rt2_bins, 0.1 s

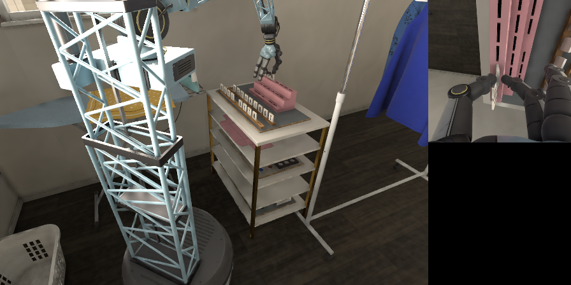R 917 -225 181, 15 -8 -99, -72 67 -17, 8, tips 0 -18 175, 30 99 175, 0 13 178, -30 98 175. Base. Camera -605 -570 709, 73 37 -57, 43 -90 -4

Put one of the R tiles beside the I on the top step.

0 119 131 131 128 129 128 229 128 127 128 128 134 124 128 130 128 128 134 124 128 128 128
